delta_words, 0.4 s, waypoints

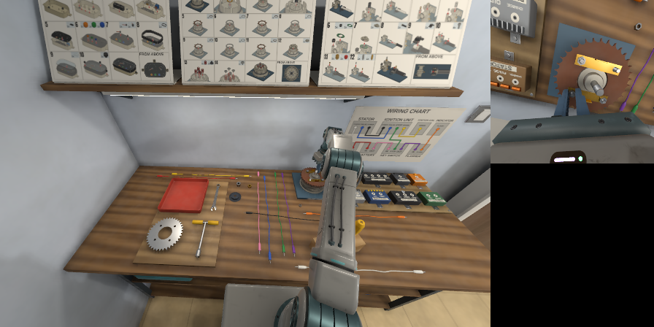R 408 661 700, 1 100 0, -96 0 -29, 12. Base. Head 2 41. Camera 761, 0 66 75, 100 0 0

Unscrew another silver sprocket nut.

R right 1 near 1 ccw 49 close 12 B500500500
